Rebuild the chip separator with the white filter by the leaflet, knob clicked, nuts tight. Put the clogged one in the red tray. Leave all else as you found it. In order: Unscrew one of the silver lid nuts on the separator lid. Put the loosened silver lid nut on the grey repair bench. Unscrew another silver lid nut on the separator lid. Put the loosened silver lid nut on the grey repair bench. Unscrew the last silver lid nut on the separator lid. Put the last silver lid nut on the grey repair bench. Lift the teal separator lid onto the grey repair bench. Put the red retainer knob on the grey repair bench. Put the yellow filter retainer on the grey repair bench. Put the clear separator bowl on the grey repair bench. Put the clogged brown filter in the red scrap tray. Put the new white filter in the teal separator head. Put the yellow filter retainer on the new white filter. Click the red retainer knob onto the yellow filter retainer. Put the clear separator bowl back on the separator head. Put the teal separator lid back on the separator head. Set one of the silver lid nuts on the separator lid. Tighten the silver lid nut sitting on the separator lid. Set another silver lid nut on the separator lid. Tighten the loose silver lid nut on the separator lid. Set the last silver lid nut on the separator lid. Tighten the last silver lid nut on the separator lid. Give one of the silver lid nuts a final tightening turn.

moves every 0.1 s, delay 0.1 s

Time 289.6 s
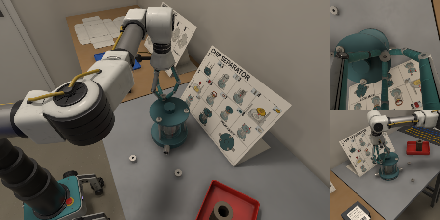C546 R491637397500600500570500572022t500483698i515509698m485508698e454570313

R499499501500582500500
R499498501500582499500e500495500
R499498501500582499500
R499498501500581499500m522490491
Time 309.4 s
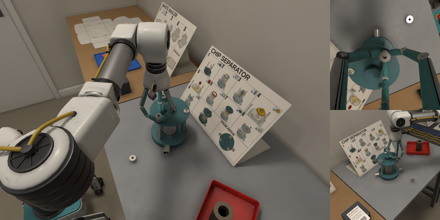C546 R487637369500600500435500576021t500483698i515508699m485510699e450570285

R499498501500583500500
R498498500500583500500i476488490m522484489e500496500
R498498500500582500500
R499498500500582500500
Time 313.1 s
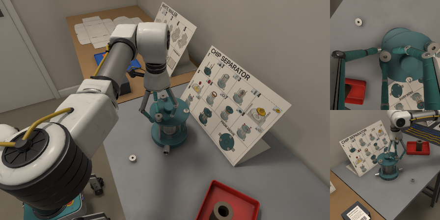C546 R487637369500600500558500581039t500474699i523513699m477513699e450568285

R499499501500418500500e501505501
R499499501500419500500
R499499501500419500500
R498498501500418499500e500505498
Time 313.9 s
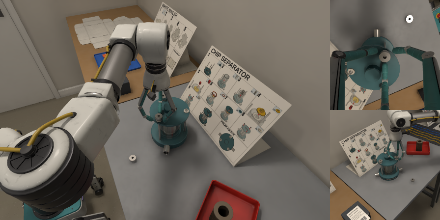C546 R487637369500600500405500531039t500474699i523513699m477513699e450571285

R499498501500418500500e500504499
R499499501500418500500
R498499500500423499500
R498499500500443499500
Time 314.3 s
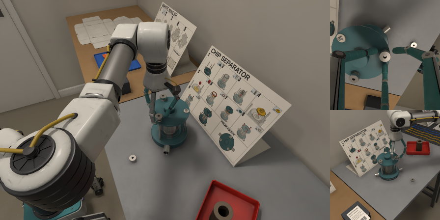C546 R487637369500600500410500457039t500474699i523513699m477513699e451572286

R498499500500467499500
hold
hold
hold
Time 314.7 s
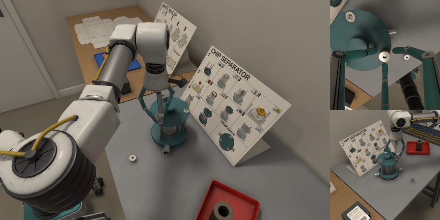C546 R487637369500600500426500433039t500474699i523513699m477513699e451573285

hold
Rt500502500i498499500m502499500
Rt500504500i496498500m504498500
R499498501t500504500i496498500
Rt500504500i496498500m504498500
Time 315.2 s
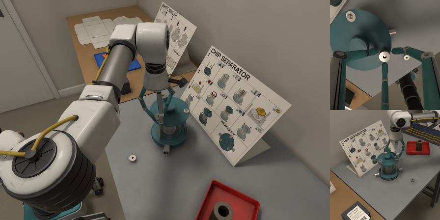C546 R487637369500600500426500433032t500477699i520512699m480511699e451573285

Rt500504500i496497500m504498500
Rt500504500
Rt500504499i494496498m506497498
Rt500511496i486492494m515491494
Rt500518493i477487490m523487490
Rm523487491
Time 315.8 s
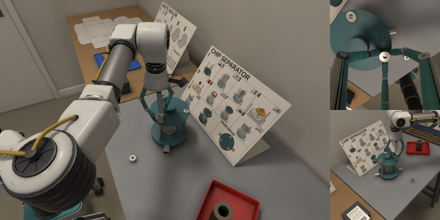C546 R488637369500600500426500433022t500483698i515509698m484509699e451573285

R498498500500504500500m523487491e500498500
R498498500500524500500i477487491e499496498
R498498500500548500500i477488491
R498498500500568500500
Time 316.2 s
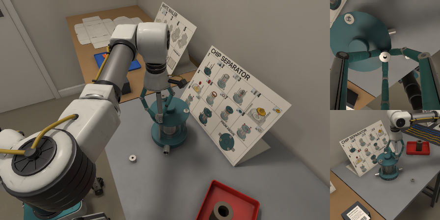C546 R487637369500600500414500449022t500483698i515508698m485509699e451572285

R498498500500577500500e500497500
R498498500500581500500
R498498500500582500500
R498498500500583500500e500497500
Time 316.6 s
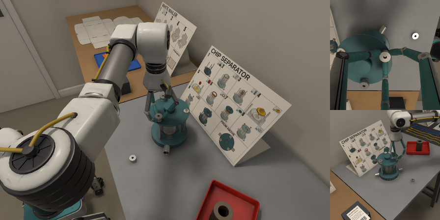C546 R487637369500600500405500530022t500483698i515508698m485509699e451571285

R498498500500583500500
R498498501500583500500e500494500
R498498501500582500500
R498498501500582500500
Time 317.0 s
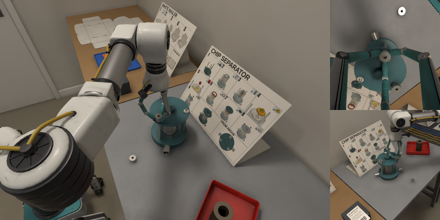C546 R487637369500600500464500593022t500483698i515508698m485509699e450570285

R498498500500582500500t500516495i476489491m522486491e500497500
R499498500500583500500
R499498500500583500500
R499498500500583500500
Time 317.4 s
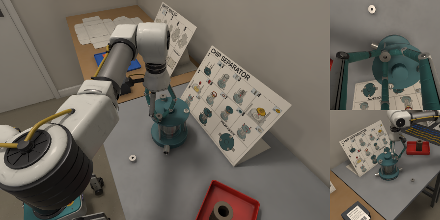C546 R487637369500600500549500587022t500483698i515509699m485509699e450569285

R499498500500583500500e499494500
R499498500500583500500
R498498500500582500500
R498498500500582500500e499495499
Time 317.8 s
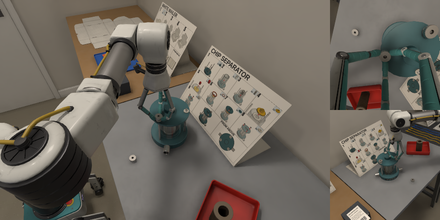C546 R487637369500600500600500505022t500483698i515509699m485509699e450567285

R498498500500582500500
R498498500500583500500
R498499500500583500500e499496499
R499498500500583500500
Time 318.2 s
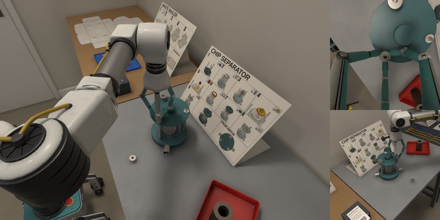C546 R487637369500600500567500426022t500483698i515509699m486509699e450566285

R498498500500579500500
R498498500500558500500
R498498500500534500500
hold
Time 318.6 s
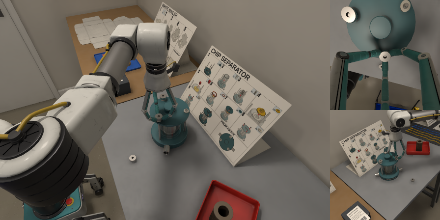C546 R487637369500600500513500401022t500483698i515509699m485509699e450565285

hold
hold
hold
R498498500500499500500t500512496i482490493m516490493
R498498500500498500500t500504499i494497498m506496498e500497501
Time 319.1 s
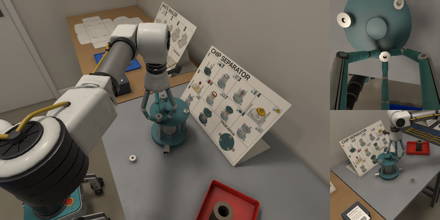C546 R487637369500600500511500401022t500482698i515509699m485509699e450565285

R498498500500496500500t500499500i501500500m499500500
R498498501500491499500t500499500i501501500m499501500
R498499501500472499500t500499500i501501500m499501500
R499499501500449500500t500498500i501501500m498501500
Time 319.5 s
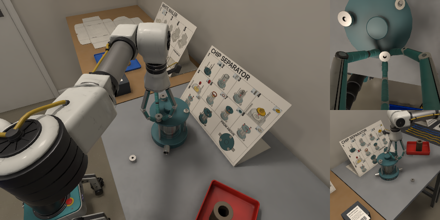C546 R487637369500600500517500401026t500480699i517510699m483510699e450564285

R499499500499432500500t500495500i505503500m495503500e501507500
R499499500499423500500t500495500
R499498501500420500500m496502500e501504501
R498499501500419500500t500498501
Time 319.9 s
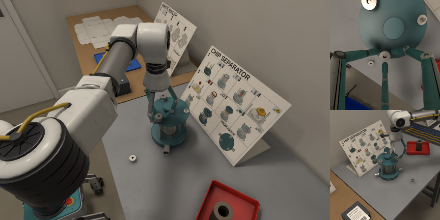C546 R487637369500600500576500435037t500475699i522513699m479512699e450566285

R498499501500418500500
R498499500500418500500i501500500e501505500
R499499500500418500500
R499498500500418500500
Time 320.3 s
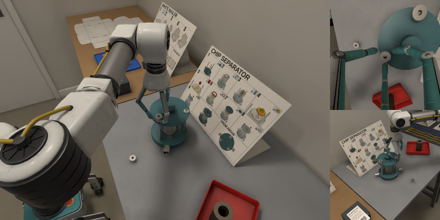C546 R487637369500600500598500518039t500474700i523513699m478513699e450567285

R499499501500418500500e500505499
R498499501500418500500
R498499501500418500500
R498499501500418500500e501504500
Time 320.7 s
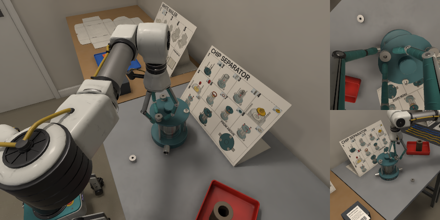C546 R487637369500600500549500587039t500474700i523513699m478513699e450569285

R499498500500419500500
R499498500500419500500
R498498501500418499500e500503499
R498499501500418499500
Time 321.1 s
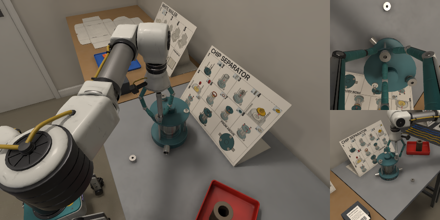C546 R487637369500600500464500593039t500474700i523513699m478513699e450570285

R498499501500418499500
R498499501500418500500
R499499500500418500500e501504501
R499499500500418500500
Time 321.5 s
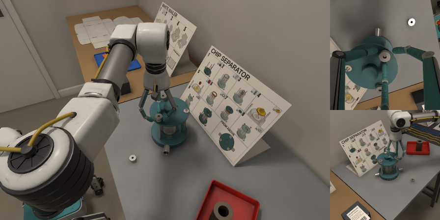C546 R487637369500600500405500531039t500474700i523513699m478513699e451572285

R499499500500418499500
R498498500500423499500e500503499
R498498500500443499500
R498498501500467500500
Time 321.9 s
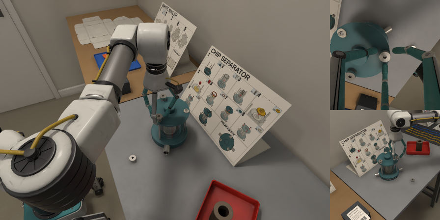C546 R487637369500600500414500448039t500474700i523513699m478513699e451572285

hold
R499499501
hold
hold
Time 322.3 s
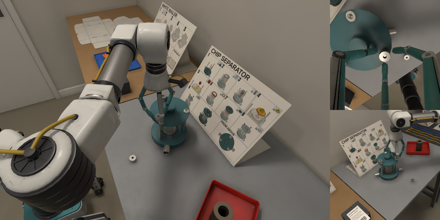C546 R487637369500600500426500433039t500474700i523513699m478513699e451572285

Rt500503500i498499500m502499500
Rt500505500i496498500m504498500
Rt500505500
Rt500505500i496498501m503498501
Rt500504500i497498501m503498501
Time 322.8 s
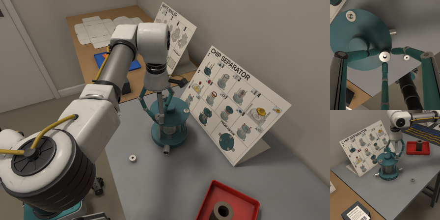C546 R487637369500600500426500433030t500479700i519511699m481511699e451572285

Ri496498500m504498500
Rt500505498i495497498m505497498
Rt500512496i487492495m513493495
R498499500499504500500t500517493i480488491m520488491
R498498500500524500500t500518494i479488491m521488491
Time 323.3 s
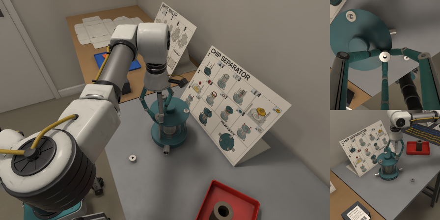C546 R487637369500600500426500433023t500482699i515509699m484509699e451572285

R498498500500548500500t500518494m521487491e500498500
R498498500500568499500
R498498500500577499500
R498498500500581500500m520486491e500497500
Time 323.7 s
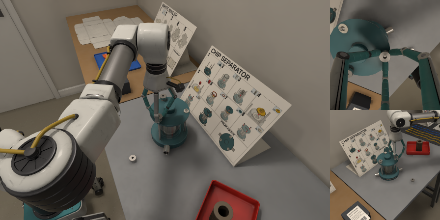C546 R487637369500600500403500476022t500483698i515508699m485510699e451572285

R498498500500582500500
R498498500500583500500
R498498501500583500500e500496501
R498498501500583500500
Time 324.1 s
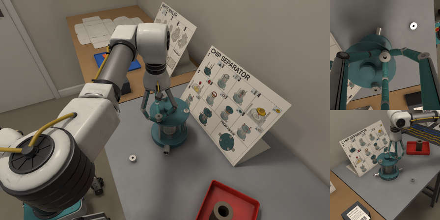C546 R487637369500600500420500560022t500483698i515508699m485509699e450571285

R498498501500583500500
R499498500500583500500e500496500
R499498500500583500500
R499498500500583500500
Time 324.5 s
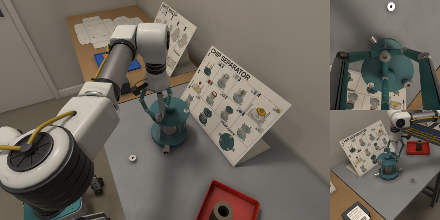C546 R487637369500600500496500600022t500483698i515509699m485510699e450570285

R498498500500583500500t500517494i479489491m520484491e499495500
R499498500500582500500
R499498500500582500500
R499498500500583500500e499495499
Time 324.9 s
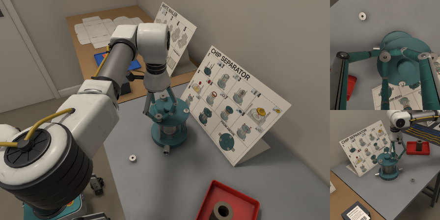C546 R487637369500600500582500557022t500483698i515509699m485509699e450568285

R498498500500583499500
R498498500500583499500
R498498500500583499500e499495499
R499498500500583500500
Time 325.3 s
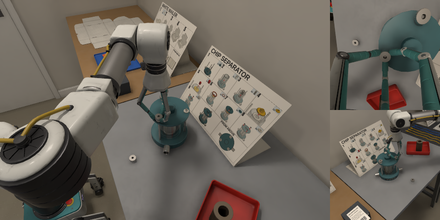C546 R487637370500600500599500483022t500483698i515509699m485509699e450567285

R499498500500583500500
R498498500500583500500e499496499
R498498500500578500500
R498498500500558500500
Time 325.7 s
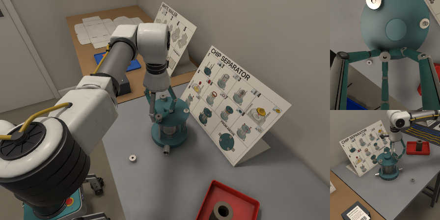C546 R487638369500600500548500413022t500483698i515508698m485509699e450565286

hold
Ri479490491m519484491
R498498500500505499500
hold
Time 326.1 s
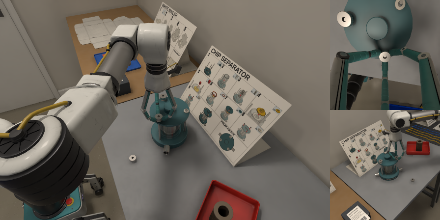C546 R487638369500600500511500401022t500483698i515509698m485509699e450565285

hold
R498498500500500500500
Rt500513496i484492494m515489494
R498497500500499500500t500504499i495497498m505496498
R498497500500498500500t500499500i501500500m499500500
R498498500500496500500t500499500i501501500m499501500
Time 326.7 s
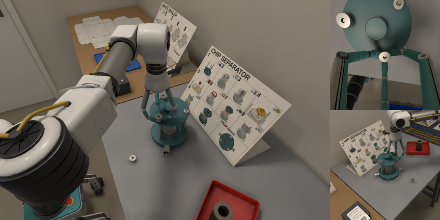C546 R487637369500600500511500401024t500481699i516509699m484509699e450565285

R498498501500491500500t500499500i501501500m498501500
R498499501500472500500t500499500i501501500m498501500e500500500
R498499501500449500500t500496500i504503500m496503500
R498499501500431500500t500494500i505503500m496503500
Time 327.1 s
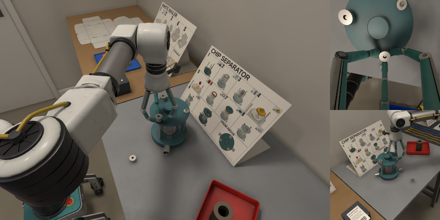C546 R487637369500600500527500404028t500479699i517510699m482510699e450565285

R499499501500422500500t500496500
R499499500500419500500i503501501e500506498
R499499500500418500500t500500501m499501501
R498498500500418500500
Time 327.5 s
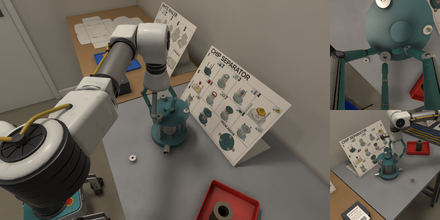C546 R487637369500600500589500454038t500474699i523513699m478513699e450567285

R498498501500418500500t500499500e500504499
R498499501500418500500
R499499501500418500500
R499499501500418500500e500506499
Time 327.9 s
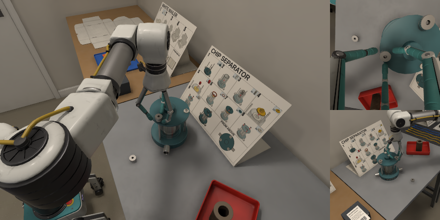C546 R487637369500600500592500540040t500473699i523513700m477513700e450568285

R499499500500418500500
R499499500500418500500e501503500
R498499500500418500500
R498499501500417499500
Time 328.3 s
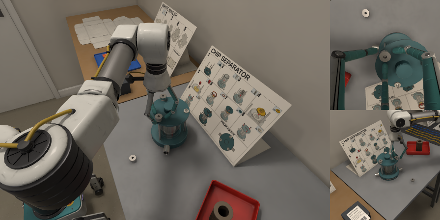C546 R487637369500600500527500596040t500473699i523513700m477513700e450569285

R498498501500417499500e500505498
R498498501500417499500
R498498500499418500500e500503499
R499499501499418500500
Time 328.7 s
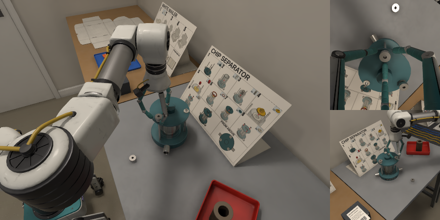C546 R487637369500600500442500582040t500473699i523513700m477513700e450571285

R499499501500418500500e500504499
R499499501500418500500
R498498500500418500500e500503499
R498499500500418500500
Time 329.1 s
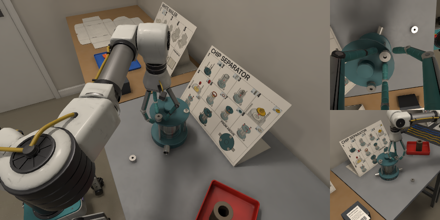C546 R487637369500600500400500507040t500473699i523513700m477513700e451572286

R498499500500421500500
R498499501500442500500e500503499
R499498501500466499500
R499498501
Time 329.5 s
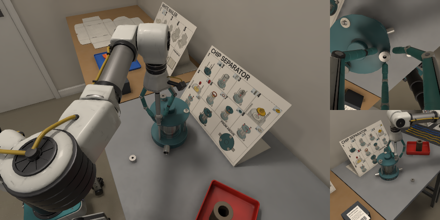C546 R487637369500600500424500436040t500473699i523513700m477513700e451573286

hold
hold
hold
Rt500502501i497498500m503498500
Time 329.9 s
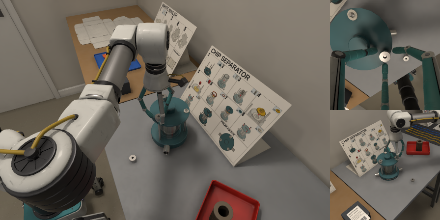C546 R487637369500600500429500430040t500473699i523513700m477513700e451572285

Rt500508501i495497500m505497500
Rt500505500m505497500
Rt500506500i495497500m505497500
Rt500504499i496498499m504498499
